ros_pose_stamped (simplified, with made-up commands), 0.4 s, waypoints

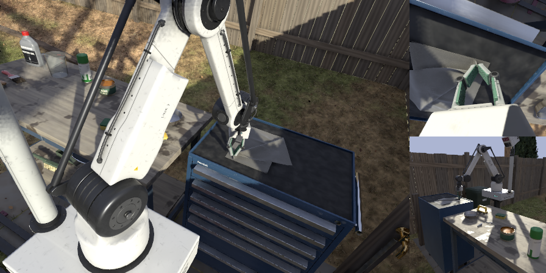R 590 -128 991, 1 0 -100, -45 89 0, 3. Base. Camera -201 -306 1669, 73 30 -61, 45 -89 11
pose: {position: {x: 0.5899, y: -0.1277, z: 0.9907}, orientation: {x: -0.232, y: 0.973, z: -0.002, w: 0.002}}
gripper: {position: 0.0030}
base: {forward: 0.0000, left: 0.0000, turn_left: 0.000}

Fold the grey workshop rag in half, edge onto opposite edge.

pose: {position: {x: 0.5902, y: -0.1250, z: 0.9866}, orientation: {x: -0.232, y: 0.973, z: -0.001, w: 0.002}}
gripper: {position: 0.0059}
